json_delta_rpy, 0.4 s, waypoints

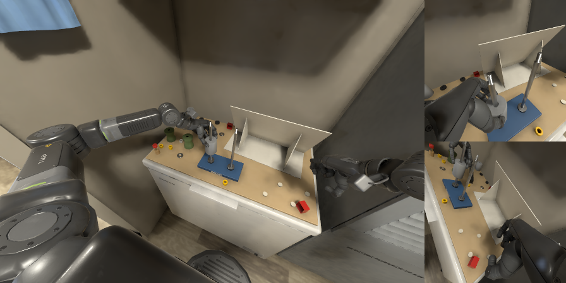R 418 -187 1074, 0 0 -100, 84 55 0, 26, tips 16 18 107, 17 75 108, 6 43 74, -10 40 66, -21 39 60. L 492 225 1032, -7 -49 -87, -99 16 -1, 47, tips 15 -17 124, 20 -79 125, 4 -79 125, -12 -74 122, -28 -76 110. Base. Head 23 44. Camera 67 34 1479, 66 29 -70, 40 -92 0

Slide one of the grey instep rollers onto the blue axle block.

{"right": {"position": {"x": 0.1, "y": 0.0, "z": 0.0}, "rotation": {"roll": 0.1, "pitch": 0.0, "yaw": 0.0}, "thumb": {"thumb_x": 0.0, "thumb_y": -0.1, "thumb_z": 0.1}, "index": {"index_x": 0.0, "index_y": 0.0, "index_z": -0.1}, "middle": {"middle_x": 0.0, "middle_y": 0.5, "middle_z": -0.2}, "ring": {"ring_x": -0.1, "ring_y": 0.0, "ring_z": -0.3}, "little": {"little_x": -0.2, "little_y": 0.5, "little_z": -0.2}}, "left": {"position": {"x": 0.5, "y": -0.7, "z": -56.7}, "rotation": {"roll": 0.1, "pitch": 0.0, "yaw": 0.1}, "grip": 0.34, "thumb": {"thumb_x": 1.6, "thumb_y": -20.9, "thumb_z": -3.9}, "index": {"index_x": 0.5, "index_y": 13.2, "index_z": -1.6}, "middle": {"middle_x": 0.3, "middle_y": 7.6, "middle_z": -1.4}, "ring": {"ring_x": 0.0, "ring_y": 0.1, "ring_z": 0.0}, "little": {"little_x": 0.1, "little_y": 0.1, "little_z": 0.0}}, "base": {"forward": 0.1, "left": -0.1, "turn_left": 0.0}}
